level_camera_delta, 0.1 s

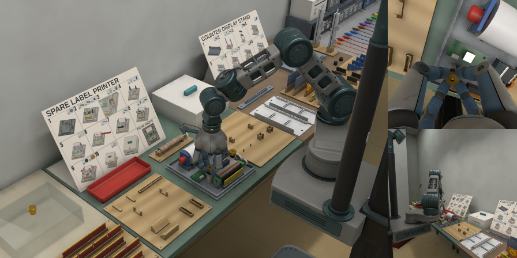R 70 1057 1278, 1 100 0, 89 -1 45, 19, tips 0 -20 156, 20 0 156, 0 19 156, -18 0 156. Base. Camera 1130, 1 58 82, 100 -2 0

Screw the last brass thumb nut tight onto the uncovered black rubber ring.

R500498500500499501492t500499500i501500500m500499500r501500500 B500500500
